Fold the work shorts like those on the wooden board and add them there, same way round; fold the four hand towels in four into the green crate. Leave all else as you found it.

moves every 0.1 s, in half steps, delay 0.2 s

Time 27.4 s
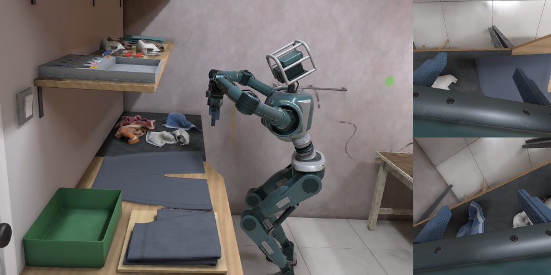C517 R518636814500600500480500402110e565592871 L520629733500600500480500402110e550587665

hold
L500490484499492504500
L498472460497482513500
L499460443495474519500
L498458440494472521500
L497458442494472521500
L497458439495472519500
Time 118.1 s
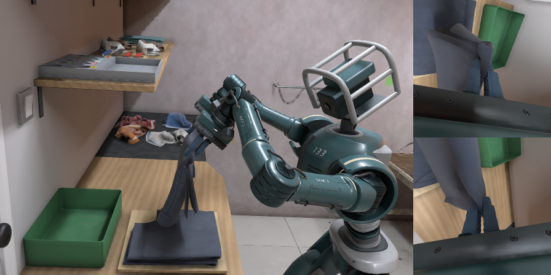C517 R494594567439579499421439499006e543580636 L495594513439579499421439499008e544581447

B499514500
B499511500
B499509500
B499508500
B499506499
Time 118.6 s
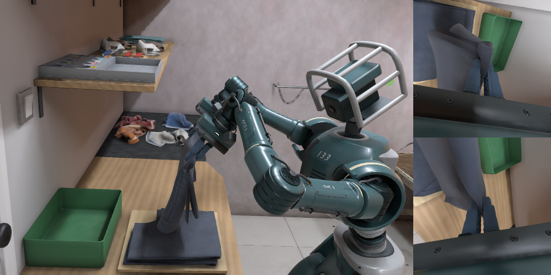C517 R495594560439579499421439499006e544580628 L496594505439579499421439499008e545581439

hold
hold
hold
hold
R500500500500500500500
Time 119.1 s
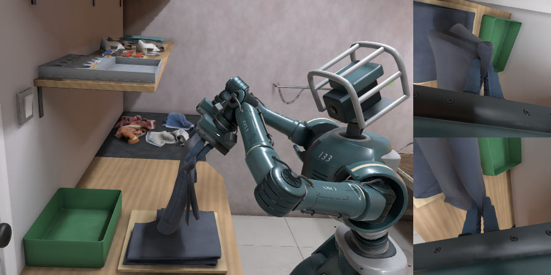C517 R495594558439579499421439499006e544580626 L496594504439579499421439499008e545581437

R500500500 L500500500
hold
hold
hold
hold
hold
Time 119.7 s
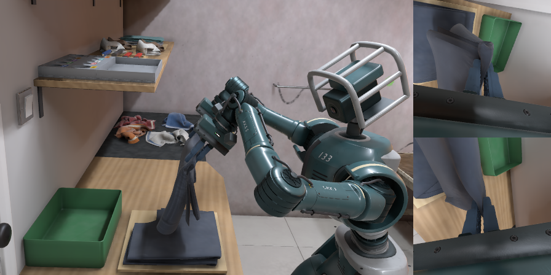C517 R495594558439579499421439499006e544580626 L496594504439579499421439499008e545581437

hold
hold
hold
hold
hold
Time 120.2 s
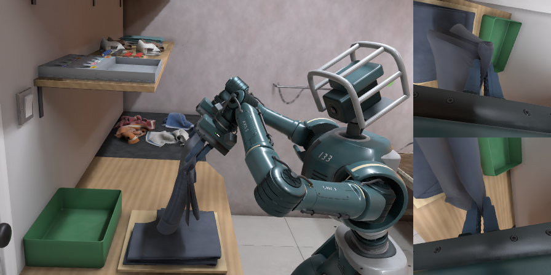C517 R495594558439579499421439499006e544580626 L496594504439579499421439499008e545581437

hold
hold
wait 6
R471500498500500503500 L472500496500500503500
R442500496501500506500 L445502492501500506500
R429504493499498507500 L431504491499498507500
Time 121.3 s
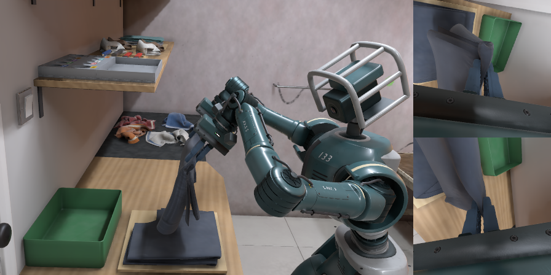C517 R494594558439579499421439499006e544580626 L495594504438579499421438499008e545581437

R429502493501498508500 L431502491499498507500
R431502494501500508500 L433500491498500509500
R432502493501500508500 L433502491498500509500
R432502493501498508500 L432502490499498507500
R431500494498498509500 L432500493499498507500
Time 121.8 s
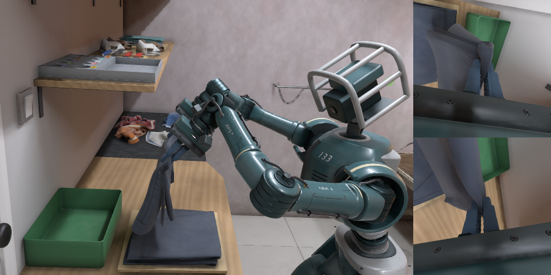C517 R476595556434576499425434498006e541582621 L477595502434575499425434499008e543583439

R431500494498500509500 L433500491500498510500
R432502495501500508500 L435502492500500510500
R445510495502500507500 L447508494499500507500
R460516499499500507500 L460514496498500506500e496500512
R467518500499500507500 L467516497499500507500e495506506
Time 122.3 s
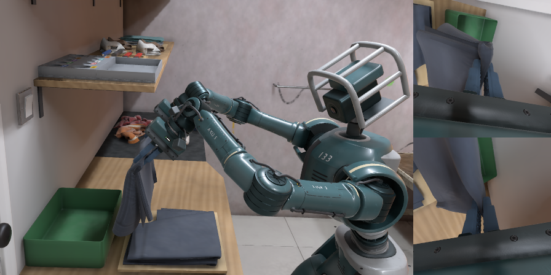C517 R458596554430571498429430498006e538583613 L459596500430571498429430498008e541585445

R467516500501500506500 L468516498499500507500e495510506
R467518500501500506500 L467518497499500507500
R470522499501500506500 L471520498
R482524501 L483522499
R496528502 L494526498
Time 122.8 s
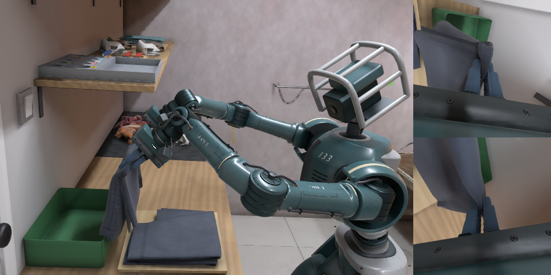C517 R448601554427568498432427497006e536586610 L450601499426568498432426498008e539587447

R502528501 L501530498
R502528501 L501530498
R502530501 L501530498
R504530501 L503530500
R509524502 L510526500
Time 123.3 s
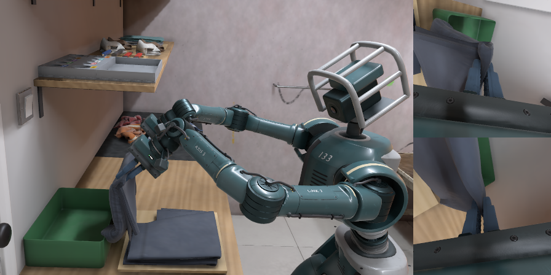C517 R447609554426567498433426497006e535590610 L449609499426567498433426498008e539591447

R516520502500500500500 L518520499
R522518502498500499500 L521518499500498497500
R522520502500502497500 L520518500
R520520503 L520518500
R520520500501500498500 L521518499500500497500
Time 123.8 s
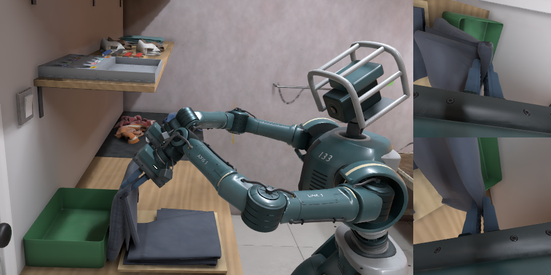C517 R451615554427568497432427498006e536594613 L453615500427568498432427497008e539595444

R520518500500500497500 L521520499
R519518502 L519518502
R512510501501500498500 L512512501
R504504501
hold
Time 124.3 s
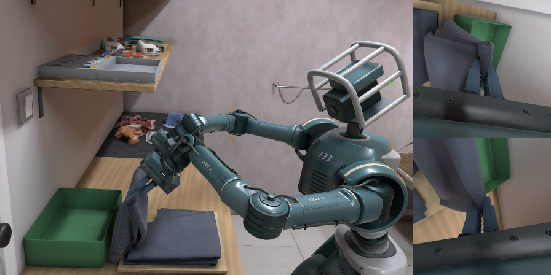C517 R456620554428569497431428498006e537596617 L458620500428569498431428498008e540598441

hold
hold
hold
hold
hold
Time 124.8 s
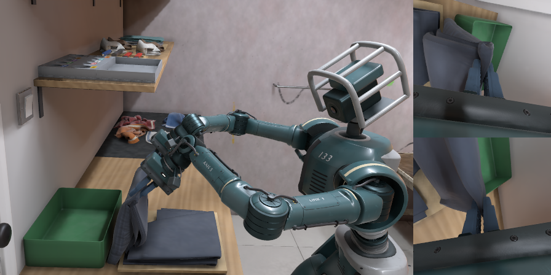C517 R456621554428570498430428498006e537596617 L458621500428569498431428498008e541598441

hold
hold
hold
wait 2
R509502502 L508502499
R517506501 L518506499
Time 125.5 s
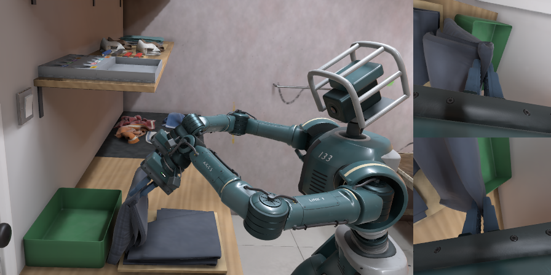C517 R456621554428570498430428498006e537596617 L458621500428569498431428498008e541598441

R522508502 L521508499500500500500
R520508503 L520508500
R519508502 L520508500
R520508500 L520508500
R520508500 L518508499e506496489
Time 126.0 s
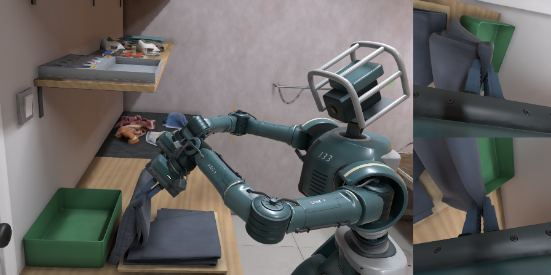C517 R461622554428570498430428498006e538597619 L463622500428569498431428498008e542599439

R520510503 L520510500
R523510503 L523508500
R524510501 L526510500
R524510501 L526512500
R526510503 L526512500
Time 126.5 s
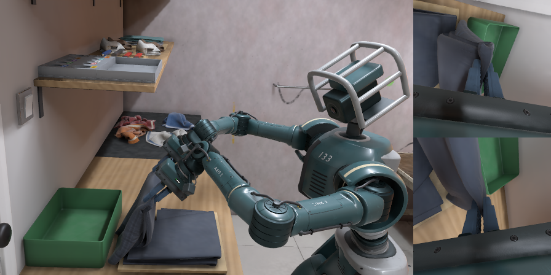C517 R467625555428570498430428497006e539598622 L468625500428569498431428498008e543599436

R526510503 L526510500
R524510501 L526510500
R524512501 L526512500
R526514503 L526512500
R529516502 L527514501
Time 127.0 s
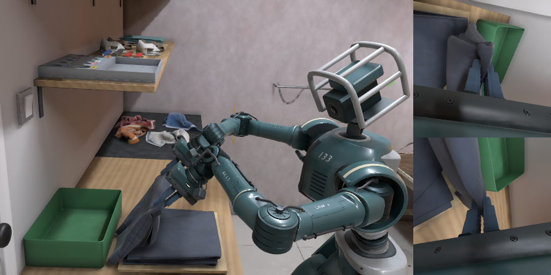C517 R473628555428569498431428498006e541600625 L475628500428569498431428498008e545601433

R529516502499500502500 L527518501
R527518501500500503500 L528520499499500502500
R529520502500500503500 L530518501500500503500
R529520502 L530520501500500503500
R529518502500502503500 L527520501
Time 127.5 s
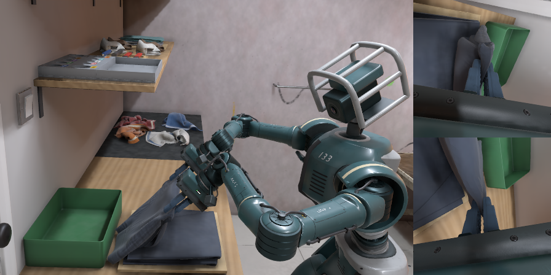C517 R481633555427569497431427497006e543602628 L483633500427569498431427498008e546603431

R529518502 L527518501499500502500
R527518501500500503500 L527518501499500502500
R517512501 L518510499
hold
hold
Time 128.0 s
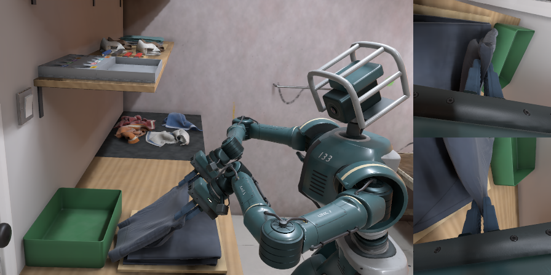C517 R489638555426567497433426498006e544605630 L490638501426567498433426498008e548607429

L500500500
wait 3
R512510501 L513510500500500503500
R524520501500500503500 L524520501501500506500
R529524502501500506500 L528524499e505510497
R526522503499500507500 L527522501499500504500e503508500
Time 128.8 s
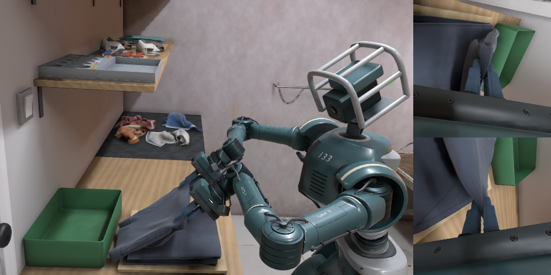C517 R489639555426567497433426498006e545606630 L491639501426567498433426498008e548607428

R527524501 L527522501498500506500e504512495
R529524502499502504500 L527524501499500504500e504516498
R529524502 L528524499499498504500e503516500
R527524501499500504500 L527524501499500504500
R522520502501500506500 L524522501499500504500
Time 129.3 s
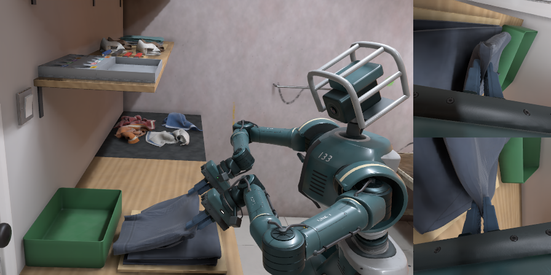C517 R497645556422563497437422498006e546610632 L499645501423563498437423498008e549611427

R517518501 L518518499501500506500
R516516500499500504500e501508498 L516516500
R517516501499500504500e501506498 L516516500499500504500
R516516502501500506500 L517516501499498504500
R514516501501500506500 L516516502499500504500
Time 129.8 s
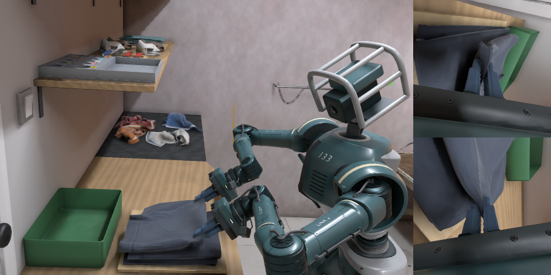C517 R503651556420560497440420498006e547614632 L504651501420560498440420498008e551615427

R517516498e491482493 L514516501499500504500
R516516500500500503500e481452485 L516514500499500504500
R509510502e486460489 L510508500500500503500
hold
hold
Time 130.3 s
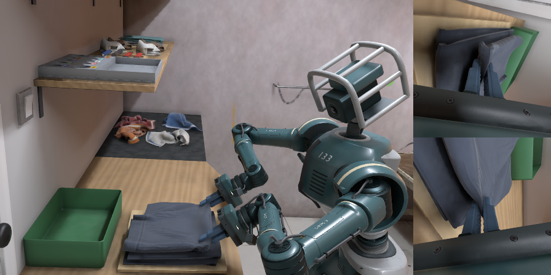C517 R507656556417556497444417498006e545611631 L508655501417556497444417499008e551619428

hold
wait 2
R500498503
R502496504
hold
hold
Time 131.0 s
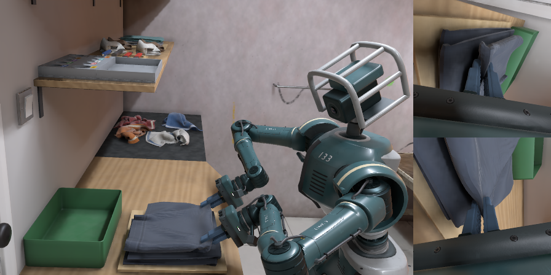C517 R507656556417556497444417498006e545609631 L509656501417556498444417498008e551619428

hold
R502500501500502500523 L501500498500500500521
R503498500
R503498500 L503500500
hold
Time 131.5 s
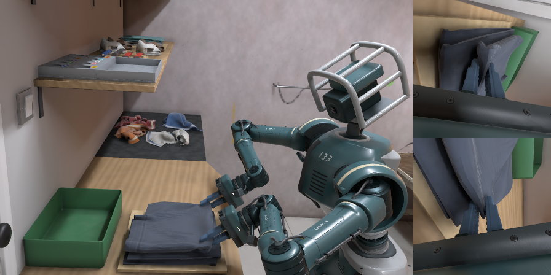C517 R507656556417556498444417498017e545609631 L509656501417556498444417498016e551619428

hold
R501500498
R510498500500500497500 L510496500501500496500
R522494502501498493500 L523494500500500490503
R527492501500500490503 L527492501500500490500
R527492501501500488504 L526492503500500490500
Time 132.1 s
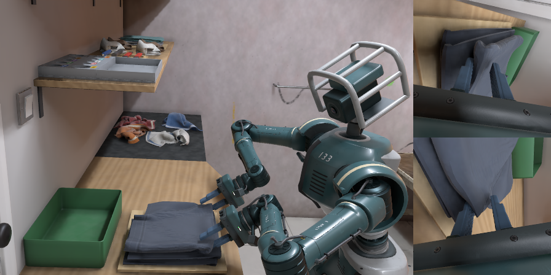C517 R509655556418557498443418498029e545609631 L510656501418557498443418498029e551619427

R526492500501500488500 L524494501500500490500
R527492501501500488500 L527492501500500490500
R530488501501500486500 L530488501501500486500
R532484502501500483500 L532482502500500480500
R532482502500500480500 L533480500500498477500
